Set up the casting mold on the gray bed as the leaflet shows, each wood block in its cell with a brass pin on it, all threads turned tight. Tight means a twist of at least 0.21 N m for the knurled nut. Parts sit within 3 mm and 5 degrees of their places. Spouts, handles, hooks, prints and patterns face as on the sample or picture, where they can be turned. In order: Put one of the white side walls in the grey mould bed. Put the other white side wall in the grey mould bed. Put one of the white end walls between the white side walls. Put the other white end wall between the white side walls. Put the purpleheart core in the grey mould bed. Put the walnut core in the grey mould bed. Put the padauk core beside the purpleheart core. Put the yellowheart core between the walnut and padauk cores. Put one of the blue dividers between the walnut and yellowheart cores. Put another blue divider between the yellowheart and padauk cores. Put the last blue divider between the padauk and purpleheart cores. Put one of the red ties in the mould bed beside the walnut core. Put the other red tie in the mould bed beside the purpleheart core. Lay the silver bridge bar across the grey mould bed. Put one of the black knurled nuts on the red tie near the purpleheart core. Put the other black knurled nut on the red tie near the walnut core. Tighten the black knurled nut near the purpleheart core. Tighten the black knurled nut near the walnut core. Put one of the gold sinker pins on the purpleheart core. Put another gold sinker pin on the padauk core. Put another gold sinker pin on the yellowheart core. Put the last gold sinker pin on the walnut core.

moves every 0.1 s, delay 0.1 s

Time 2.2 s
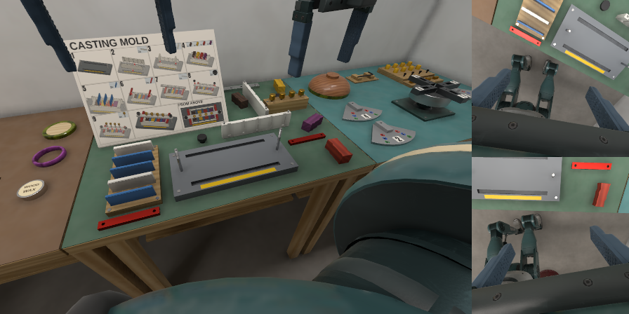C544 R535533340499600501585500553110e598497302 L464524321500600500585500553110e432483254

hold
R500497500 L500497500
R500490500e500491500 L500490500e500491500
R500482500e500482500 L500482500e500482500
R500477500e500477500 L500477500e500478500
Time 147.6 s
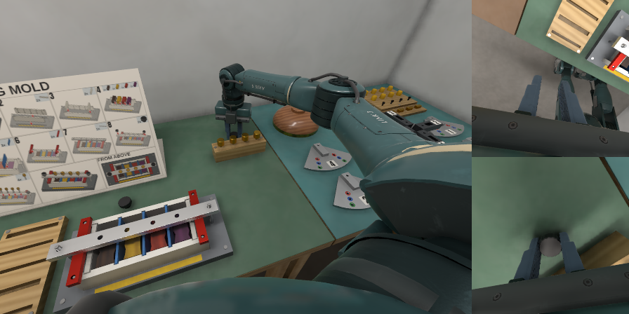C544 R499615396500600500598499479028e550552342 L394560252501600500584499554027e375527182

R500458495500498500500
R498452484500493500500
R496456471499487500500
R493467456499480500500
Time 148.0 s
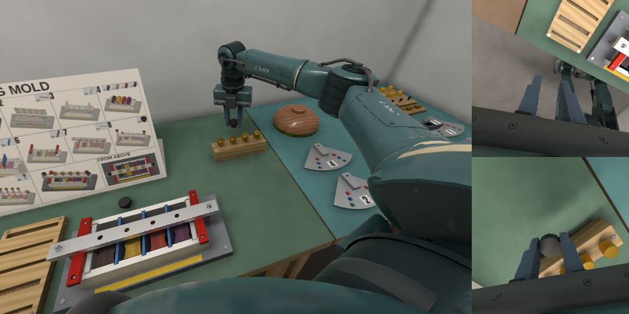C544 R499598393500600500599500484028e554545342 L394560252501600500584499554027e375527182

R491480445500476500500
R491490440500474500500e521495496
R491494438499473500500
R491495437498472500500
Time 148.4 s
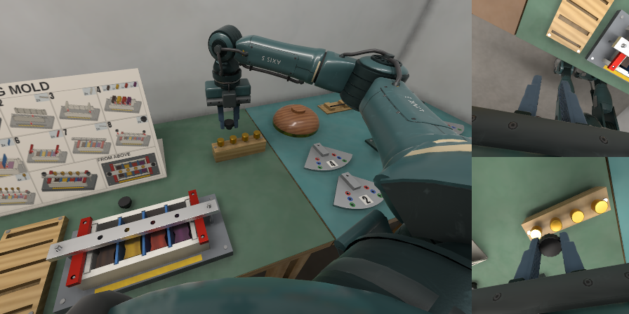C544 R495588375500600501599500512028e563541341 L394560252501600500584499554027e375527182

R491495437498472500500
R490495438499472500500
R490496437499472500500
R490496437499472500500
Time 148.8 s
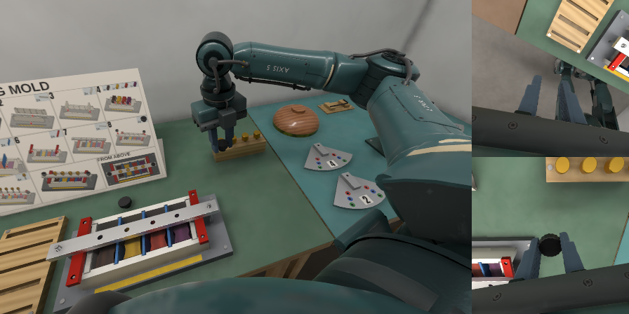C544 R491585345500600500583500555028e565541341 L394560252501600500584499554027e375527182

R490497439499473500500
R491502445499476500500e476498504
R493507455499481500500
R496511472499488500500
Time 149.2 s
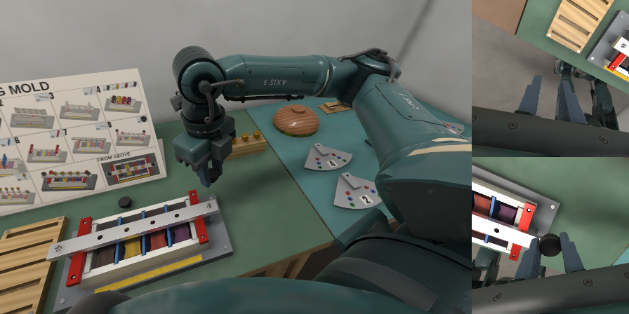C544 R487584319500600501556499583028e557540342 L394560252501600500584499554027e375527182

R498513486499494500500
R499509495
R499503499500499500500
hold
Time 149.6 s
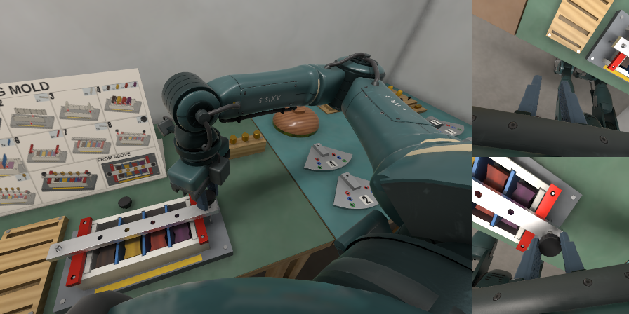C544 R486589311500600500546500589028e553542343 L394560252501600500584499554027e375527182

hold
R500503500500500501500
R500507500
R501508500
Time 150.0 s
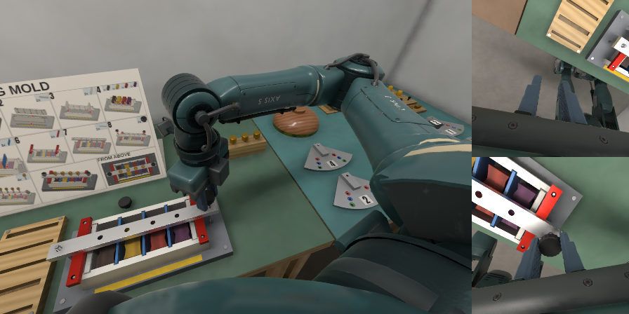C544 R486589311500600500545500589028e553543343 L394560252501600500584499554027e375527182

R500507500
R500505500
hold
hold
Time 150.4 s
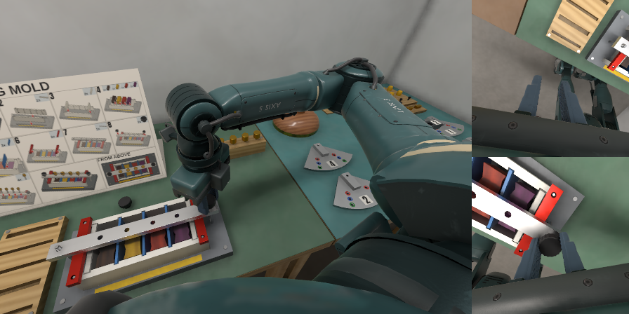C544 R486592311500600500545500589028e553544342 L394560252501600500584499554027e375527182

R500501500500507500500
R500501500500515500500
R500501500500528501500
R500501500500540501500
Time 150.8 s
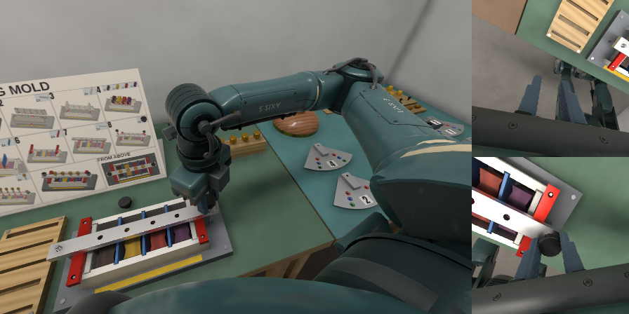C544 R486592311500600500554500584028e553544343 L394560252501600500584499554027e375527182

R500501500500547500500
R500501500500551500500e499499500
R499500500500553501500
R500500500500554501500
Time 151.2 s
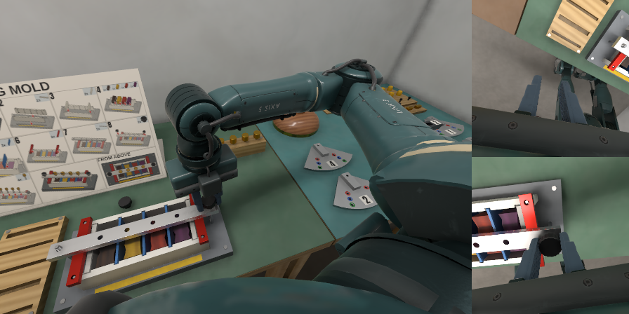C544 R486592311500600500594500533028e553545343 L394560252501600500584499554027e375527182

R500500500500554501500
R500500500501552501500e500498500
R500500500501550501500
R500500500501545501514
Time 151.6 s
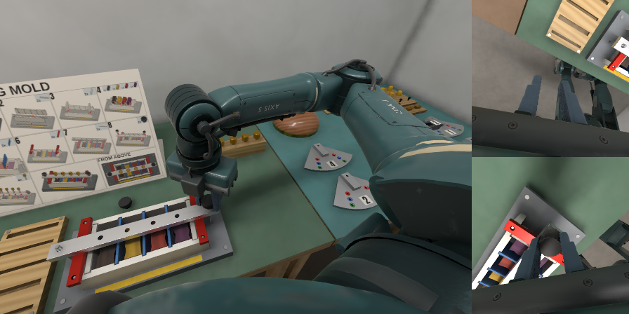C544 R486592311500600500590500456028e553545342 L394560252501600500584499554027e375527182

R500500500501533501500
R500500500501520501500
R500500500500510500500
hold
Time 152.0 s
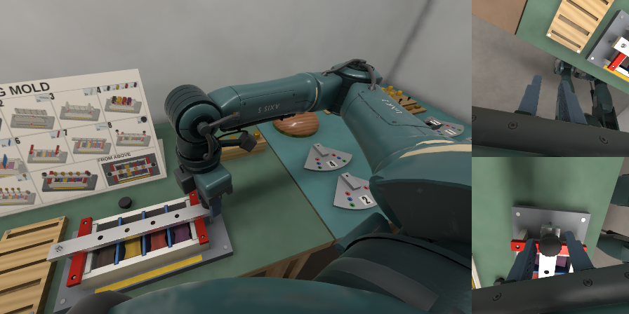C544 R486592311500600501559500419042e553545343 L394560252501600500584499554027e375527182

hold
R499494500
R499485500
R500474500
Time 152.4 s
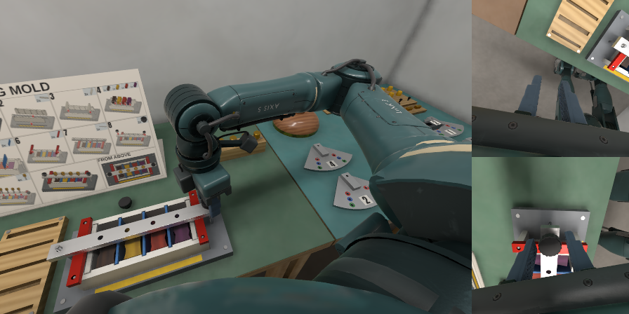C544 R486592311501600500554500416042e553544343 L394560252501600500584499554027e375527182

R499468501500499500500e497480500 Le500501500
R491476503500494500500
R481488505500488500512
R468503508500480500500
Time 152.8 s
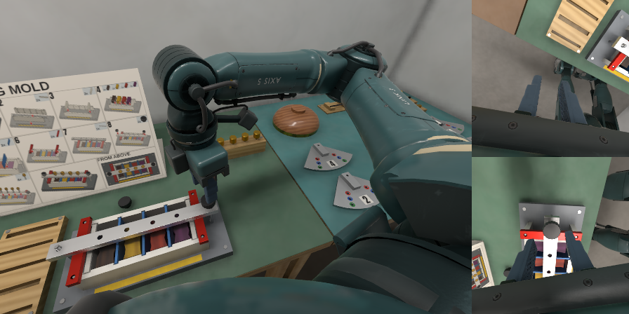C544 R484580312500600500558500418042e551538343 L394560252501600500584499554027e375527182

R458513511500472500500
R450518513500467500500
R445520514500464500500
R444521514500463500500
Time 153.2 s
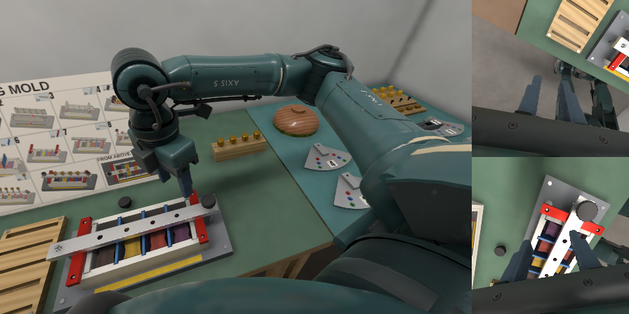C544 R467584316500600500584500446054e536540342 L394560252501600500584499554027e375527182

R443521514500462500500
R444521514500463501500
R448521513500465501500
R457522511500471501500
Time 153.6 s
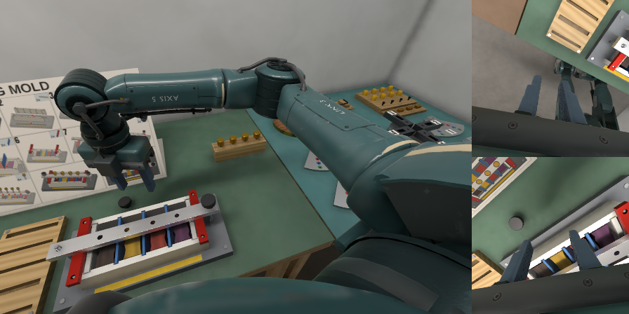C544 R443592323501600500600499498054e516543337 L394560252501600500584499554027e375527182

R469523508500479501500
R483520505500489501500
R494516502500496501500
R499510501
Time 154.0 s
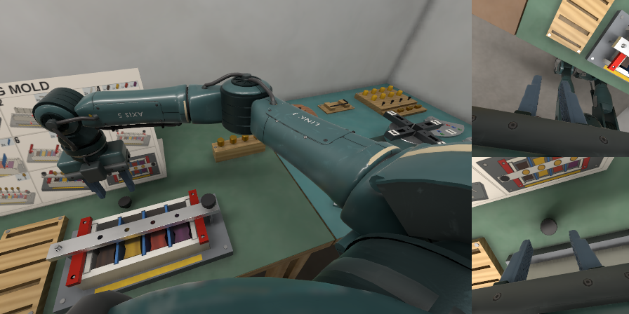C544 R429601326500600500595500530054e504547331 L394560252501600500584499554027e375527182

hold
R500500500501500500500
hold
R500500500 Le500496499
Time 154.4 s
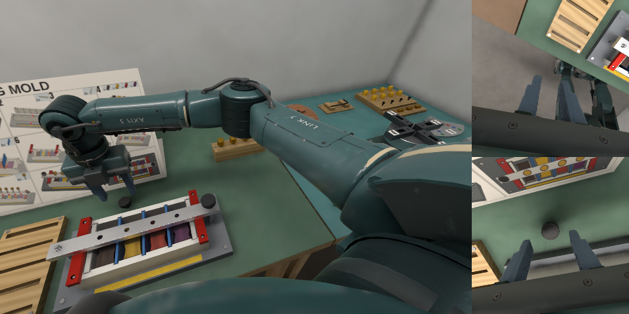C544 R429604327500600500595500531054e504548330 L394560252501600500584499554027e375527182

R500505501
R500511501
R500519500
R499523500500500499500
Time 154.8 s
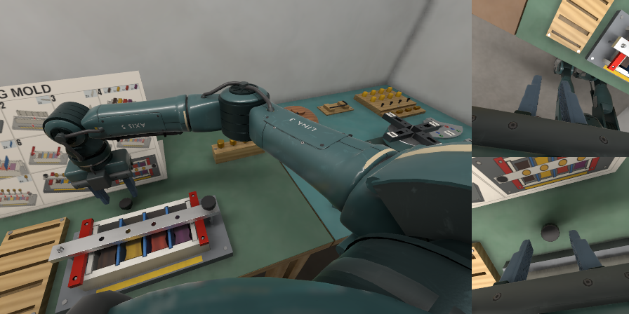C544 R429607327500600500595500531054e503550330 L394561252501600500584499554027e375527182

R500520500
R500514500
R500507500
hold
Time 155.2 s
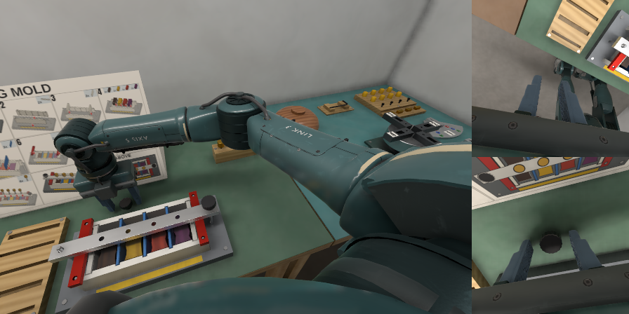C544 R429615327501600500595499531054e503554329 L394561252501600500584499554027e375527182

hold
R500500500500500500460
R500500500500500500460
R500500500500500500460
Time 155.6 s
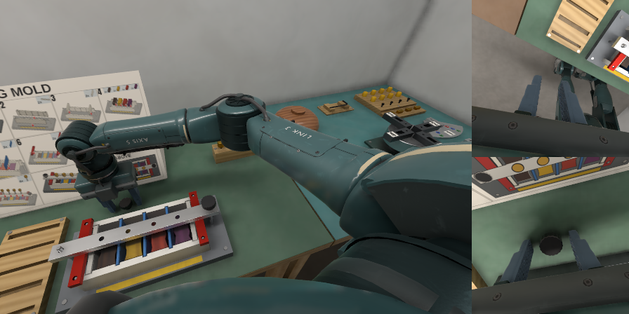C544 R429616327501600500595499531053e503554329 L394561252501600500584499554027e375527182

R500500500500500500460
hold
hold
hold
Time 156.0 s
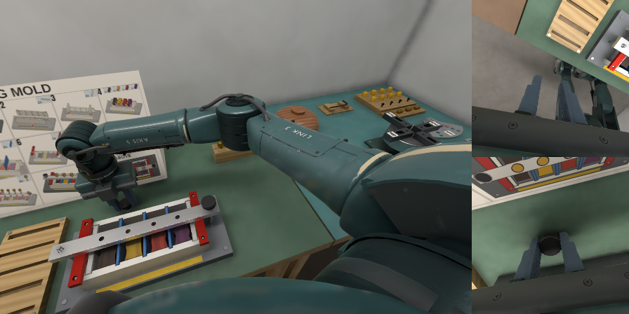C544 R429616327501600500595499531028e503554329 L394561252501600500584499554027e375527182

hold
R500492500
R500482499500499500500
R499468495500497500500
R497457488500493500500
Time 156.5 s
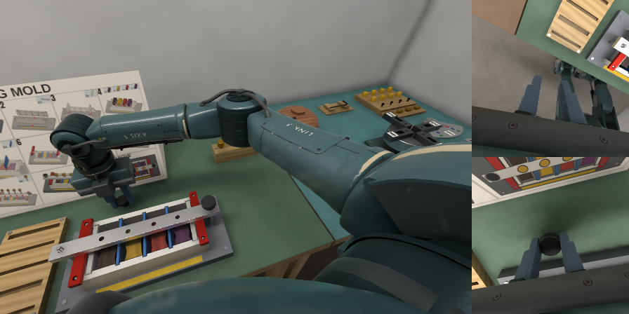C544 R429611326501600500595499532027e503552329 L394561252501600500584499554027e375527182

R494452474500484500500
R491456460500475500500
R488466448500468500500
R487476443500465500500
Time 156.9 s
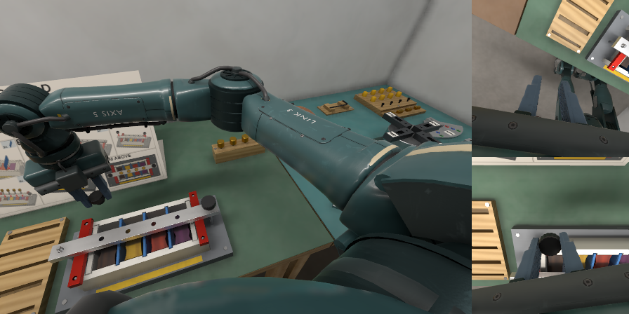C544 R426594316500600501585500552027e500543328 L394561252501600500584499554027e375527182

R488487448500468500500
R491494456499474500500
R494504471499483500500
R497509486500491500500
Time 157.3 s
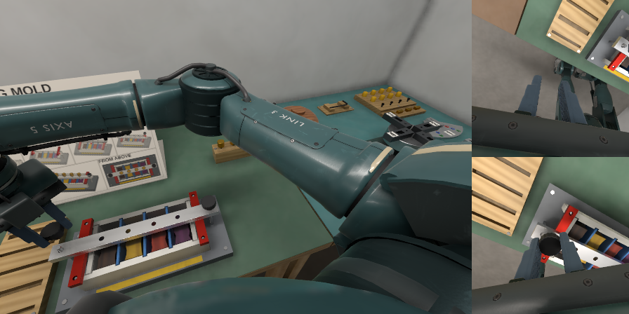C544 R421587294500600501553500585027e491539320 L394561252501600500584499554027e375527182

R499508496
hold
hold
hold
R500504500499500501500
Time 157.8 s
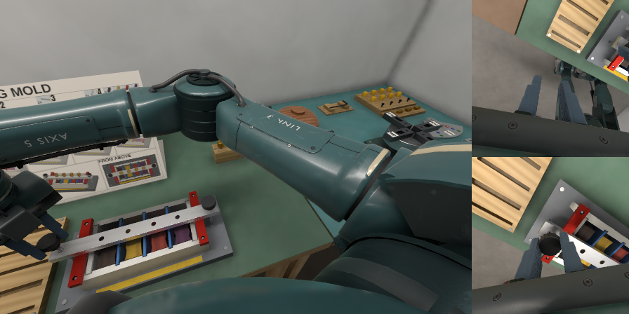C544 R420590290500600501546499589027e489540319 L394561252501600500584499554027e375527182

R500508501
R500509501
R500508501
R500505500
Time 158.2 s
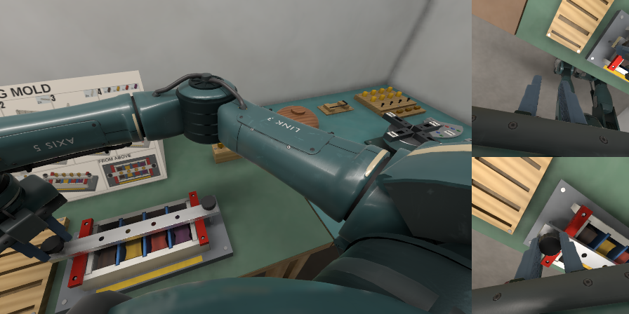C544 R420593290499600500545501589027e489542319 L394561252501600500584499554027e375527182

hold
hold
R500502500500506500500
R500502500500515500500
R499502500500528500500
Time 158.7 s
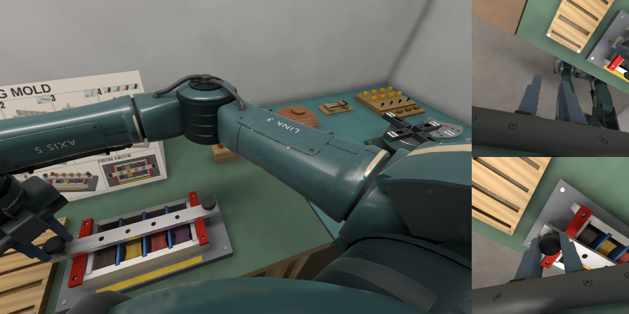C544 R420593290499600500548500588027e489542319 L394561252501600500584499554027e375527182

R499502500500540500500
R499502500500547501500
R499502500500552500500
R499502500500554500500e498505498
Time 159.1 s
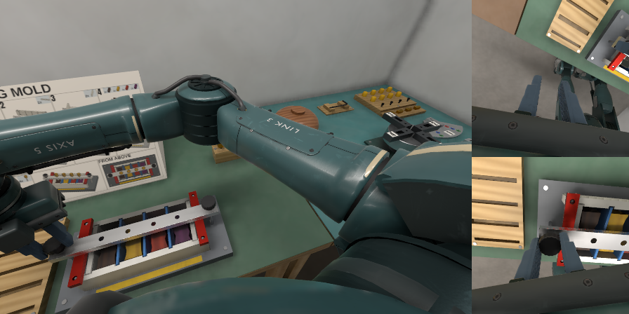C544 R420593290499600500586501551027e489542319 L394561252501600500584499554027e375527182

R499502500501554501500
R499502500501553500500
R499502500500552500500
R499502501500551501500
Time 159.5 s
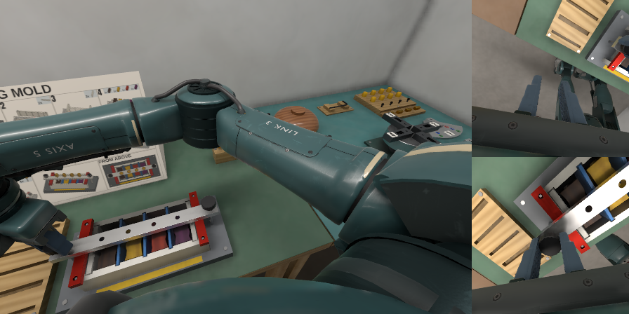C544 R420593290500600501599500485027e489543318 L394562252501600500584499554027e375527182

R499502501500547500515
R499501501500534500500
R499501500501522500500
R500500500501510500500
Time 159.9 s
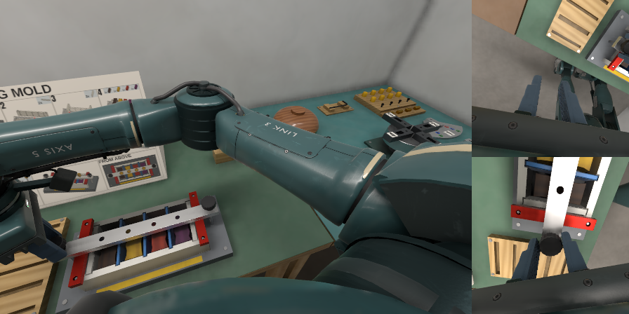C544 R420594290501600501562500422037e488544318 L394562252501600500584499554027e375527182

R500500500500503500500
hold
hold
R500493500
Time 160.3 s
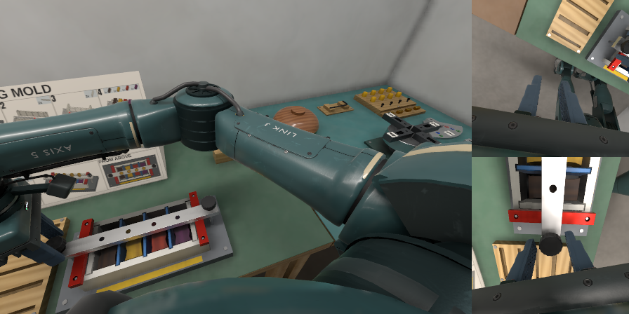C544 R420594290501600501555500416042e488544318 L394562252501600500584499554027e375527182

R501485500 L500500500500499500527
R504474501500496500500 L501501502500494500500
R509467503500490500500 L503502504500486500500
R518471507500479500500 L505503507500476500500
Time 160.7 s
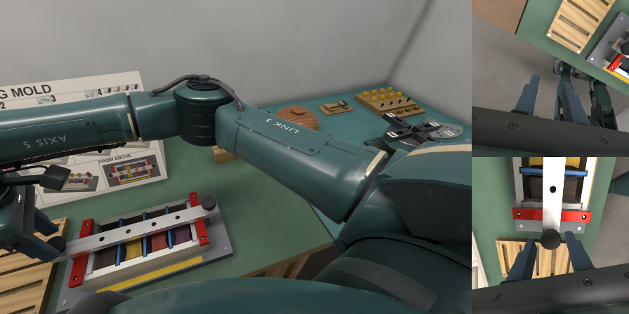C544 R420590290501600501555500417042e489541318 L394562252501600500583499556032e375527182

R527481509500469500512 L507504509500467500500
R531491511500463500500 L507504511499462500500
R532497511499462500500 L508504511499461500500
R533499511499462499500e530492521 L508504511500461500500e500491510
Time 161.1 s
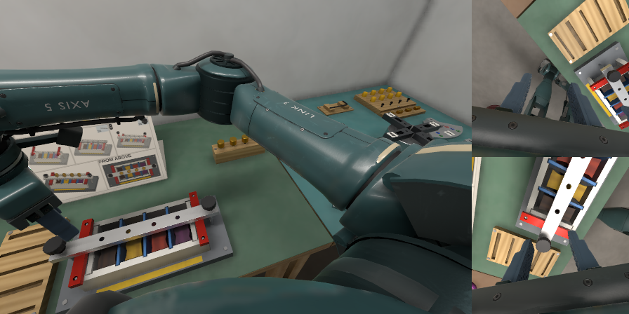C544 R429579293500600501581501442050e497537326 L396563255501600500555500584054e374525186

R533499511500461499500e531488519 L507504511500460500500
R533498511500462499500e530496517 L507504511500460500500
R533499511499461499500e529502515 L508505511500460500500
R532500511499462499500 L508505511500461500500
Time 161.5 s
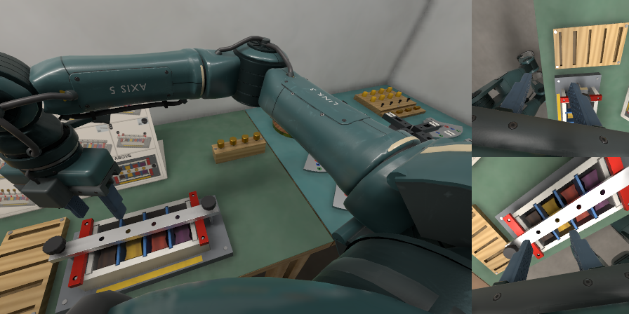C544 R443578298499600501600501496054e510534334 L399565260501600500499500600054e374521191

R533499511500461499500 L508504511500460500500
R533498511500461500500 L507504511500460500500
R533499511500461500500e535498510 L507504511500461500500
R533500511500462499500e536492508 L507504511500461500500
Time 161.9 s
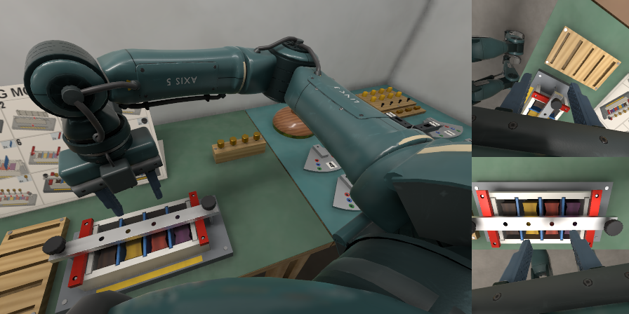C544 R460577303499600500582501557054e524536340 L403567266501600500437500578054e374519196

R533499511500461499500e535495506 L508504511500460500500e502490512
R532499511500462499500 L508504510500460500500e503489512
R532500511500462499500 L507504511500460500500e503490512
R531505510500464499500 L507504511500461500500e503492513
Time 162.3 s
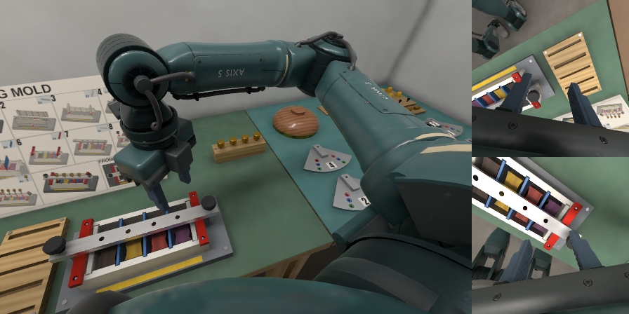C544 R472577307499600500544500590054e539535343 L406568270500600500407500536054e375515202

R526510509499469499500 L507504511500461500500e503492513
R517513506499479499500 L508504511500461500500e503492513
R508513503500490500500 L508505511500460500500e504491514
R502508501 L507505510500460500500e505491514
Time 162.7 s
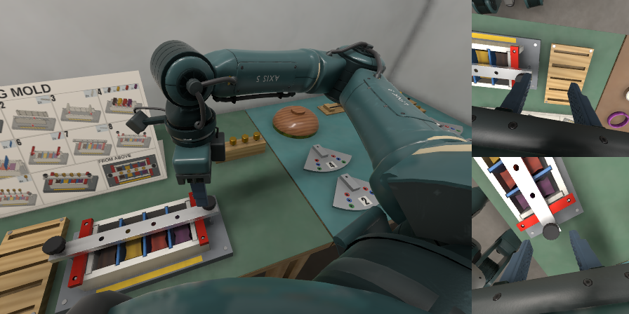C544 R485580311500600499494501600054e552539343 L410570275500600501404500472054e376511208

R500503500500499500500 L507505510500460500500e505491513
R500500500 L507505511500460500500e505492514
L507505511500460500500e506492515
L508506511500461500500e506492514
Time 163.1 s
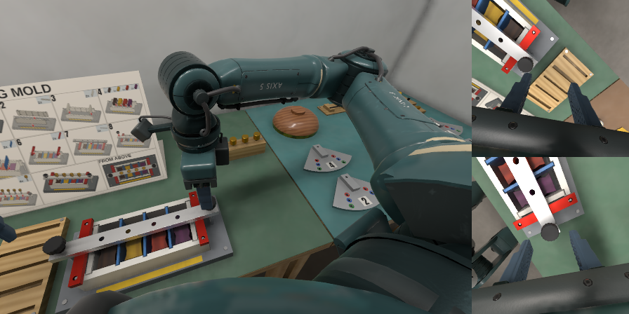C544 R486583311500600499490501600054e553540343 L413573280499600500437500422054e379507214

L508507511500461500500e507492515
L508507511500460499500e508492515
L507508511500460500500
L507510510500461500500
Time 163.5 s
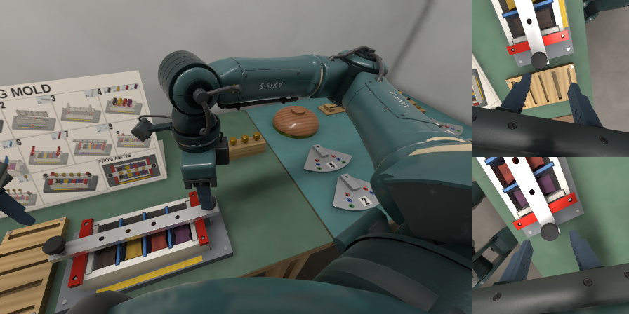C544 R486582311500600499490501600054e553540343 L417575285500600500491500400054e382504220

L507512510500465500500
L505513507500474500500
L503512504500485500500
L501507501500494500500
